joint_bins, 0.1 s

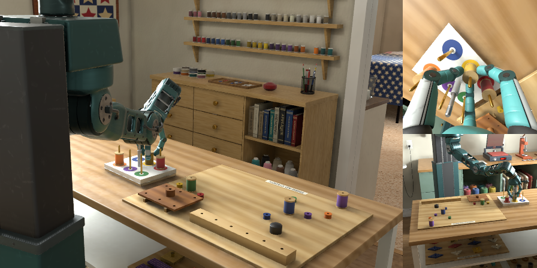R joints -11 63 46 41 -92 112, 665 196 906, 5 6 -100, -6 -100 -6, 30, tips 0 -22 152, 21 12 152, -20 11 153. Torso joints 566. Base. Camera -633 -582 1404, 88 39 -27, 42 -91 2

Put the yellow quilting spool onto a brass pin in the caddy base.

128 128 128 128 128 128 59 128 128 128 129 129 128 128 128 128 128 128 128 128
